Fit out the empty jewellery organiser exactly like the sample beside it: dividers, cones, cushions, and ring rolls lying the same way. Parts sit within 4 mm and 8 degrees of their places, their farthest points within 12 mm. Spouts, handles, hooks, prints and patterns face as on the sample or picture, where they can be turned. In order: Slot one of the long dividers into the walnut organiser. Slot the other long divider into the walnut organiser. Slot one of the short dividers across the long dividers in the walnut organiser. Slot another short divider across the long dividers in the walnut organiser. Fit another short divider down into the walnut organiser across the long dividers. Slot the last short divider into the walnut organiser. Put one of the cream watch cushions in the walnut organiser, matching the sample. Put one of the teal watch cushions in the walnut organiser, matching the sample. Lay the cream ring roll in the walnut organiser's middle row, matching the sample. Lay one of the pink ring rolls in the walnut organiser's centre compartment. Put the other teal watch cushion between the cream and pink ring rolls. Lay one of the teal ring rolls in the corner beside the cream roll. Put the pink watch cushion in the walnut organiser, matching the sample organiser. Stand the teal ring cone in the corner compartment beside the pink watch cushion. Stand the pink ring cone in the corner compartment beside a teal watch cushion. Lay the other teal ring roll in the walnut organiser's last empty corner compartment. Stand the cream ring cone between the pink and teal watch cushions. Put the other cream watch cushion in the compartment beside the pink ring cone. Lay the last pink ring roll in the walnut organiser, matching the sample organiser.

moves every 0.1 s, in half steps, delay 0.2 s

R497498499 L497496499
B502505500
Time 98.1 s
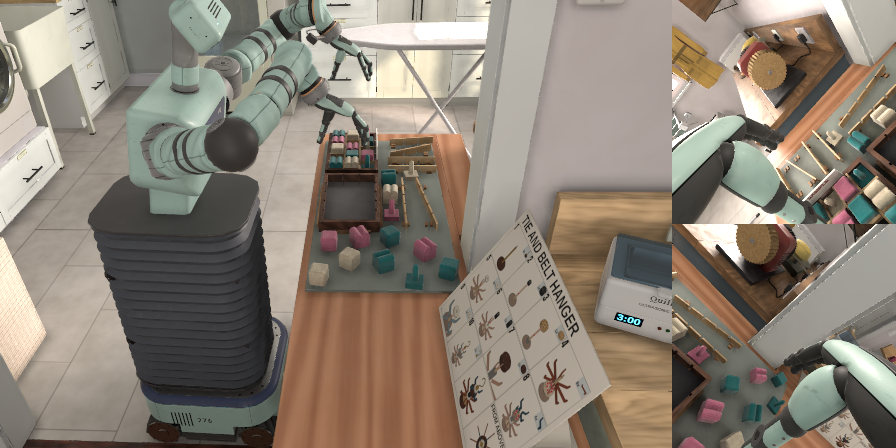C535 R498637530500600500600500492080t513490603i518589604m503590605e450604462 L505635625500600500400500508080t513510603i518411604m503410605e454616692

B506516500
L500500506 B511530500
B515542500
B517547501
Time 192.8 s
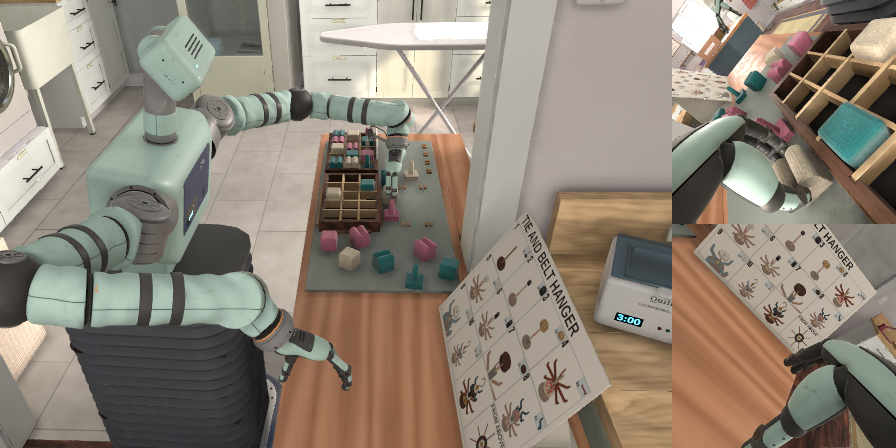C535 R485675395500600500600500492080t513490603i518589604m503590605e393610378 L532700579500600500510500600034t512485605i518438606m504438606e467651620

L492430494
L471436472503498503500
L449452446506498506500
L435476432506498506500t500495499e487476511
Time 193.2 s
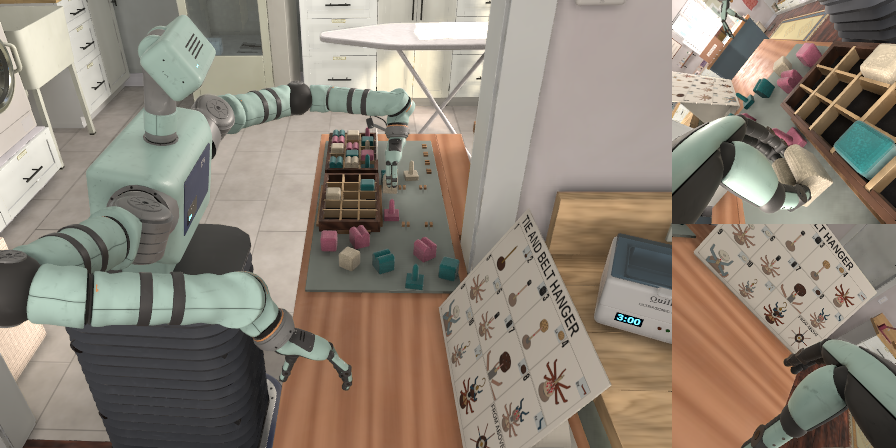C535 R485675395500600500600500492080t513490603i518589604m503590605e393610378 L531689579500600500510500600031t513483604i518440605m504439605e466646621

L429496426505498507500
L426506424505496507500m500502500
L430510427505496507500
L439510437505498507500
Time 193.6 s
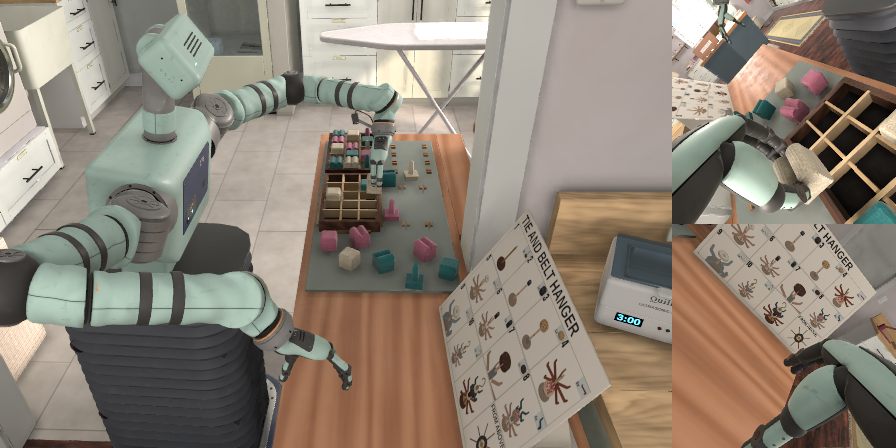C535 R485675395500600500600500492080t513490603i518589604m503590605e393609378 L518684565496600505508495600030t513483604i518440605m504439605e463641624

L450512450505498507500
L469514466505498507500t500495499
L486514486506498504500
L494508496
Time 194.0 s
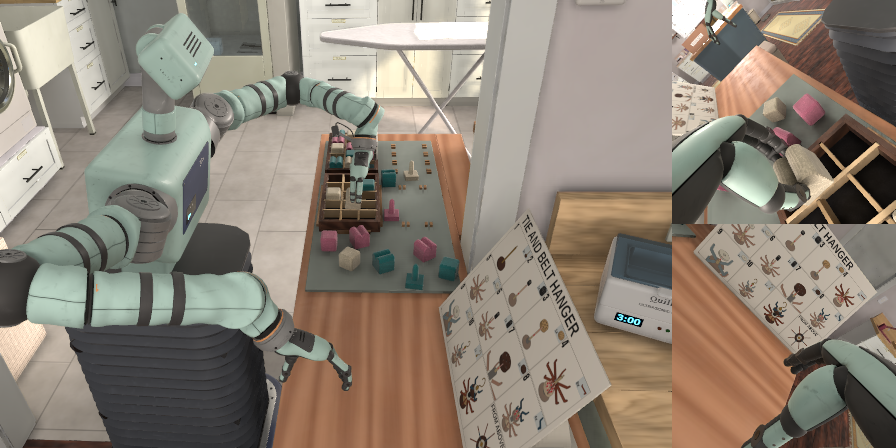C535 R485675395500600500600500492080t513490603i518589604m503590605e393609378 L505687551492599510506490599030t513483604i518440605m504439605e464641624

L496502499501500502500i500504500
hold
hold
L501500502499500498500m500503499
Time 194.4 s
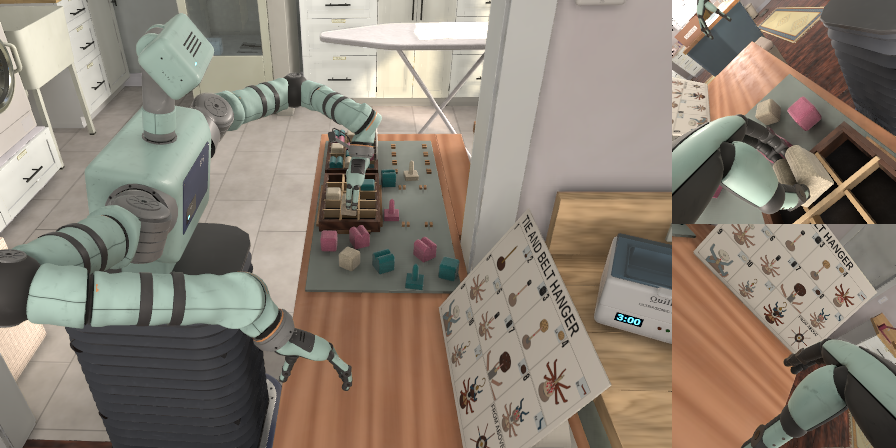C535 R485675395500600500600500492080t513490603i518589604m503590605e393609378 L503689549489599513505488599030t513482604i518440605m504439605e465642623

L503506501t501495499
L502510499497502499500
L501510497
L498510501496500495500
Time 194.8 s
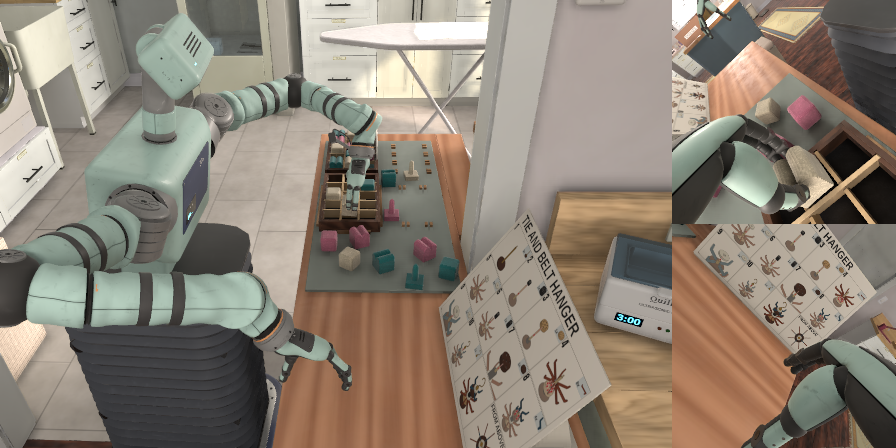C535 R485675395500600500600500492080t513490603i518589604m503590605e393609378 L503690549489599513505488599029t513482604i518441606m504440605e465643622

L495512504493500492500
L492516507488500489500
L493518509486500486500
L492514507488500489500t500495500
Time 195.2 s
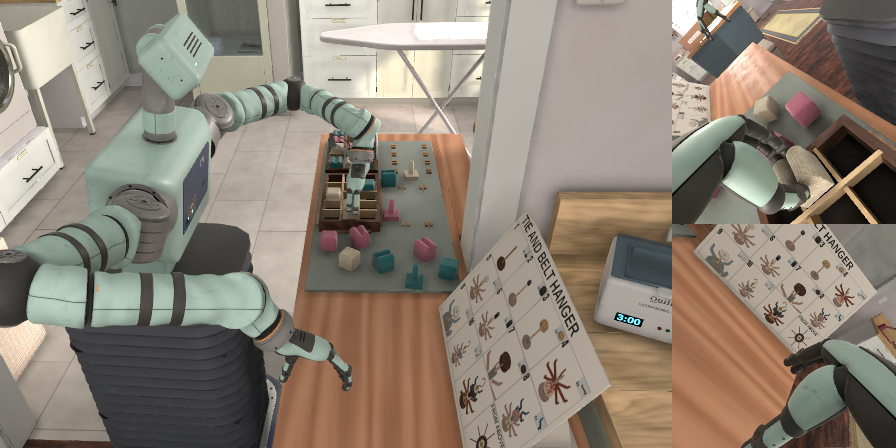C535 R485675395500600500600500492080t513490603i518589604m503590605e393609378 L503693549493599509506491599029t513482604i518441606m504440605e463645623

L493510505491500493500
Lt500498500i500500499m500499500
L498502501t500504500i500494500m500494500
Lt500508500i500491500m500491500
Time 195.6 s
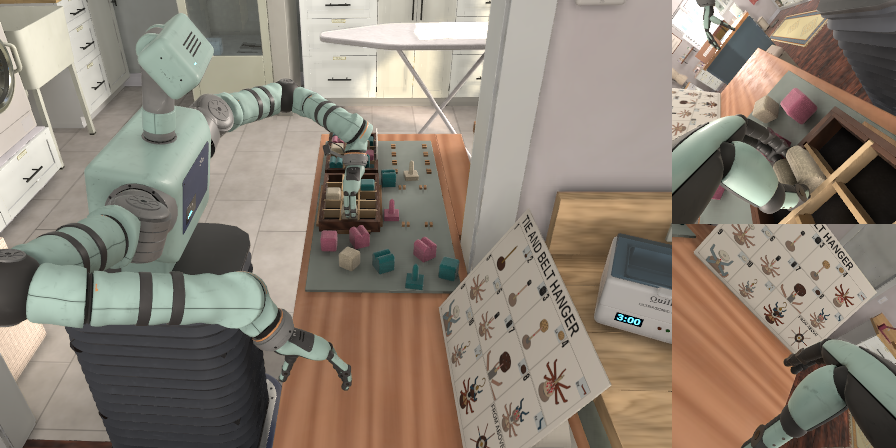C535 R485675395500600500600500492080t513490603i518589604m503590605e393609378 L503696550500600501505499600029t513482604i518441606m504440605e458648627

Lt500508500i500491500m500492500
Lt500506500i500492500
Lt500503500i500494500m500498500
hold
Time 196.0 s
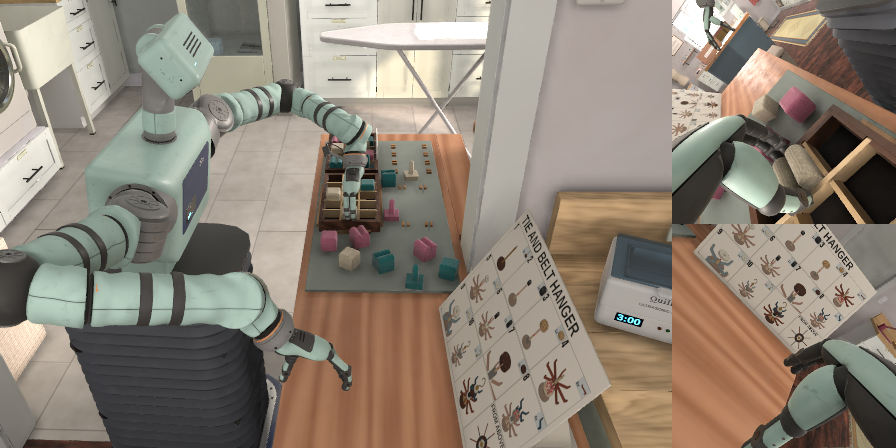C535 R485675395500600500600500492080t513490603i518589604m503590605e393609378 L503697550501600500505500600043t513489605i518434605m504432605e458648627

Lt500499500i499500500
Lt500499500i500502500
L497498499
hold
Li500501500
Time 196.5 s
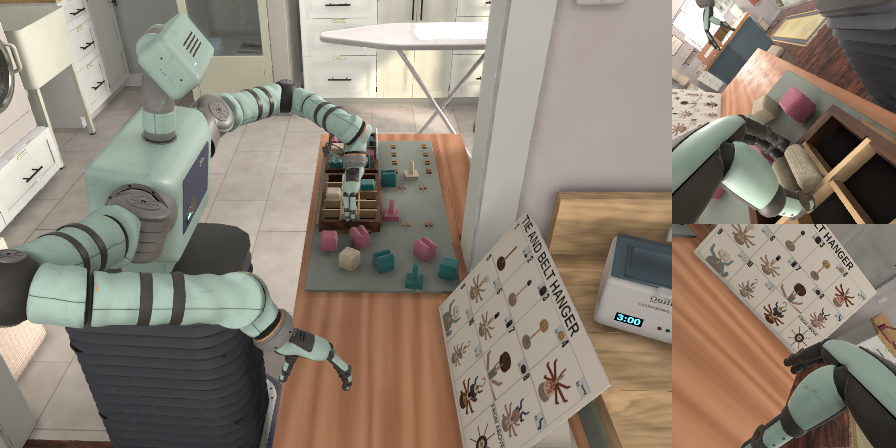C535 R485675395500600500600500492080t513490603i518589604m503590605e393609378 L503697550501600500505500600048t513491604i517429605m504431605e458648627

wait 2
L498484501
L500468500499498498500t500501500i500499500m500499501
L501448491499492498500m500499500
L505438477498486501500
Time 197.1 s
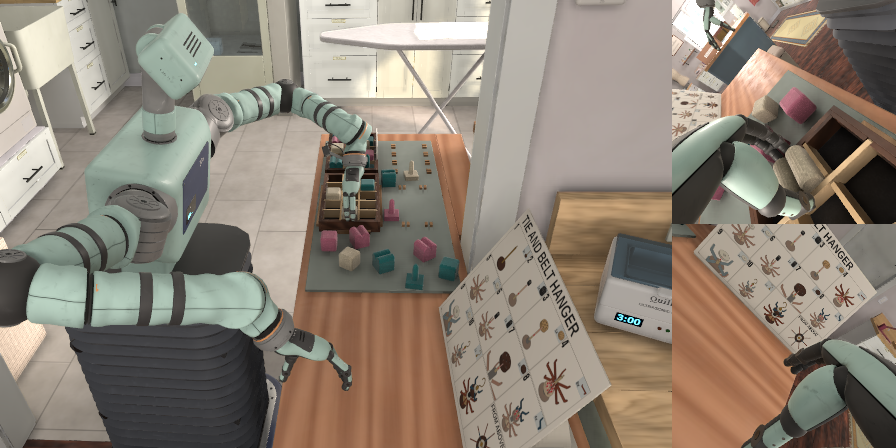C535 R485675395500600500600500492080t513490603i518589604m503590605e393609378 L502697550501600500505500600047t513491604i518430605m504431605e458648627

L513464447499480503500
L521500421501474502500
L522518420500470500500
L518524436499470498500
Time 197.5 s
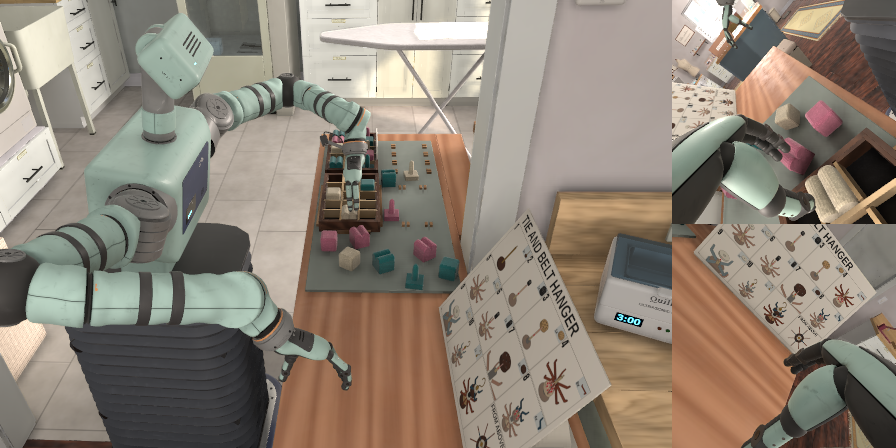C535 R485675395500600500600500492080t513490603i518589604m503590605e393609378 L504687544501600499495501600049t512491604i518430605m504430605e462644625

L508524463497470499500
L501520485497472499500
L497510497500484500500
L498502501500494500500
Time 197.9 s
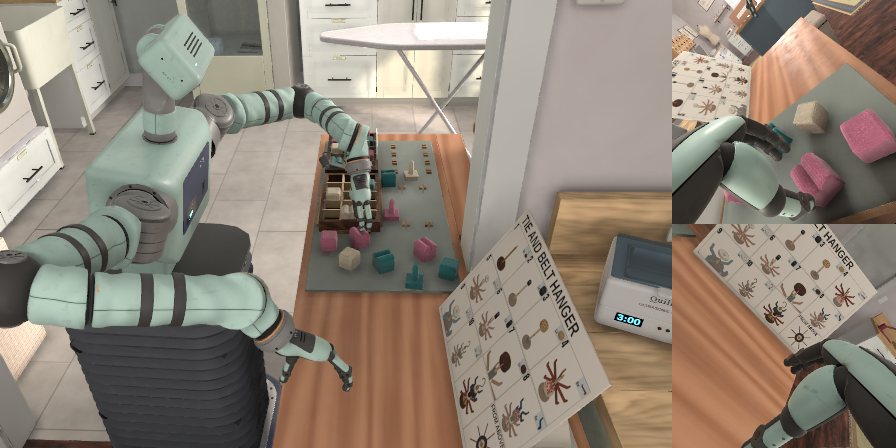C535 R485675395500600500600500492080t513490603i518589604m503590605e393609378 L508691530500600500476500597049t512491604i518430605m504430605e469649618

hold
hold
hold
hold
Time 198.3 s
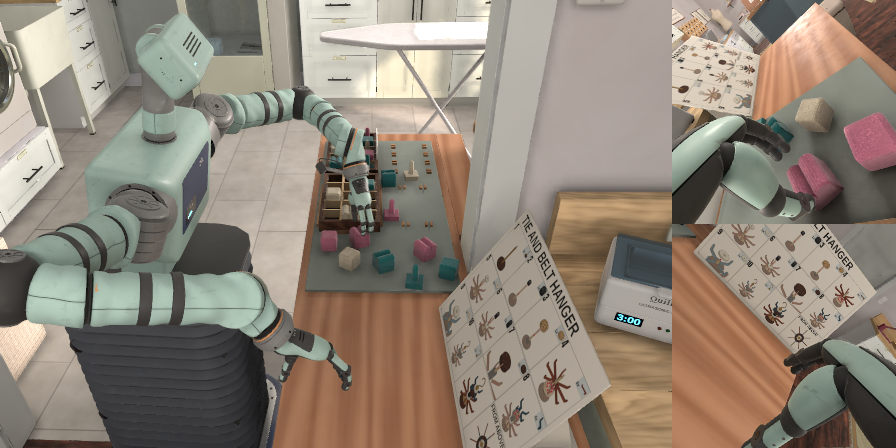C535 R485675395500600500600500492080t513490603i518589604m503590605e393609378 L508694529500600500465500594049t512491604i518430605m504430605e469650617

L497496503
hold
L499498503
hold
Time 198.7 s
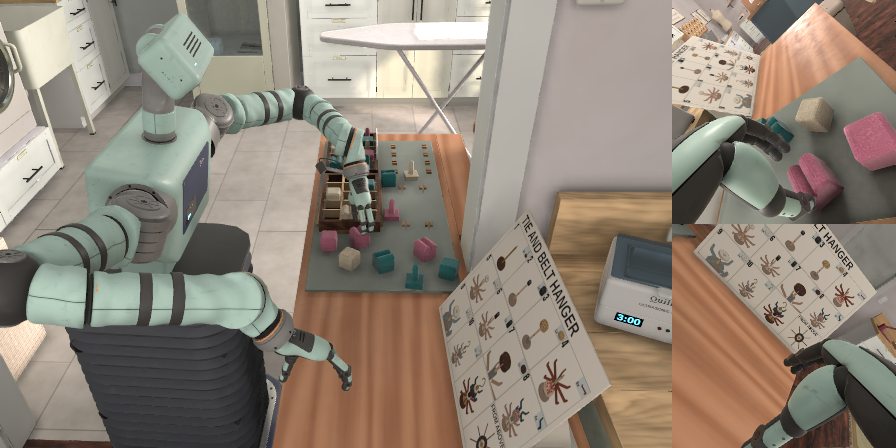C535 R485675395500600500600500492080t513490603i518589604m503590605e393609378 L508694529500600500465501594049t512491604i518430605m504430605e469649617

hold
L498510501
L496522499t500497500i500503500m500503500
L496526499t500492500i500508500m500508500
L498522501t500498500i500501500m500501500
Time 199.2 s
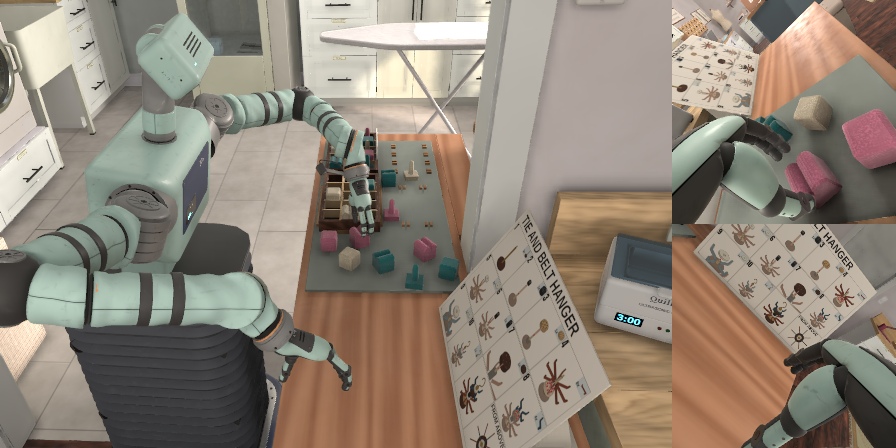C535 R485675395500600500600500492080t513490603i518589604m503590605e393609378 L508696529500600500465501594049t512491604i518430605m504430605e469650617

L498510501t500494500i500503500m500501500
Lt500497500i500504500m500503500
Lt500496500m500505500
L498498501t500496500i500506500m500505500
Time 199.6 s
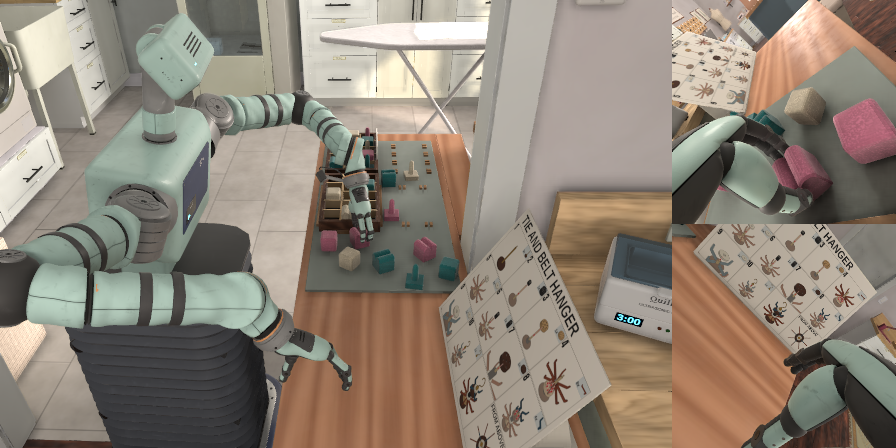C535 R485675395500600500600500492080t513490603i518589604m503590605e393609378 L508700529500600500465501594040t513486605i518434606m504433605e469653617

Lt500498500i500502500m500502500
L498496501t500495499i500504499
L498488501t501493499i500505499m500502500
L497474503
L498452505503502501500
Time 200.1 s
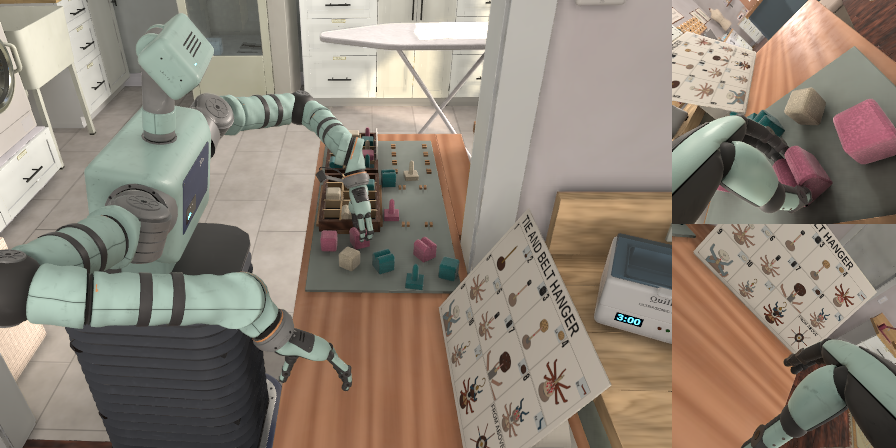C535 R485675395500600500600500492080t513490603i518589604m503590605e393609378 L508700529500600500465501594034t512484605i518438606m504437605e469653617

L498436511503506503500m500502499
L495438540504514505500t500495499i500504499
L493448568504518505500m500502499
L491464588505520507500
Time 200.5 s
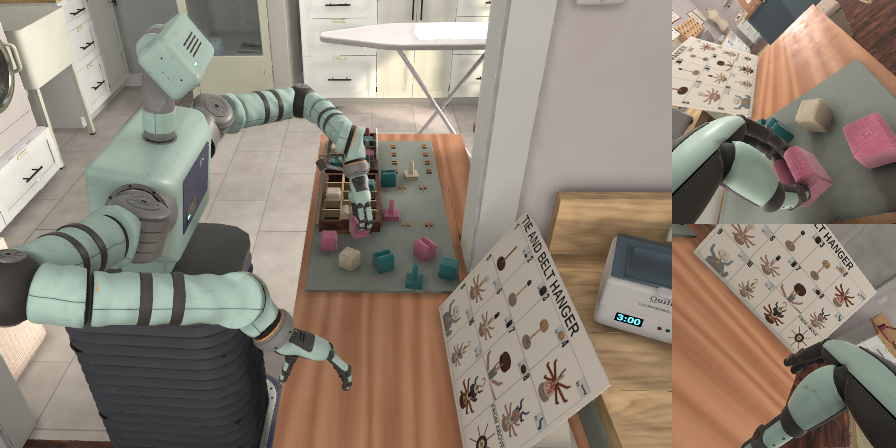C535 R485675395500600500600500492080t513490603i518589604m503590605e393609378 L508691530499600501467499594031t513482604i518440605m504438605e469647618

L490480597505522509500
L490484597505520509500
L489486595505520509500
L489494595507522508500
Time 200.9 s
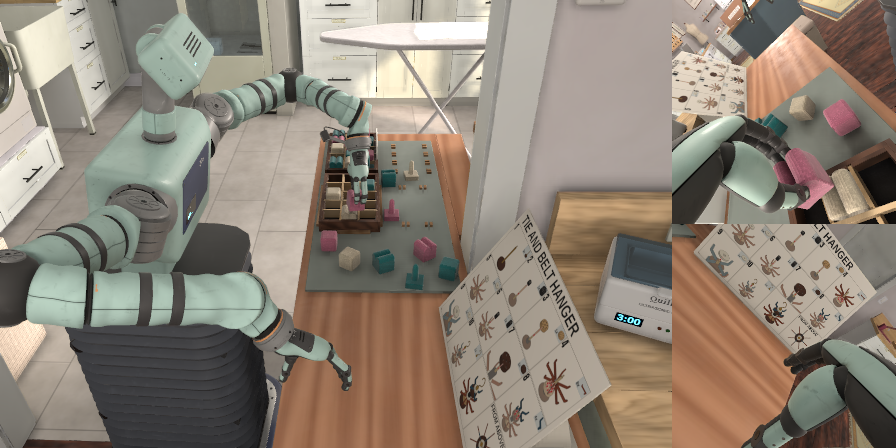C535 R485675395500600500600500492080t513490603i518589604m503590605e393609378 L506683548495600505482494598030t513482604i518440605m504439605e461639626

L489502589506520506500
L491522565505518507500
L494536538505516507500
L498534518506510504500
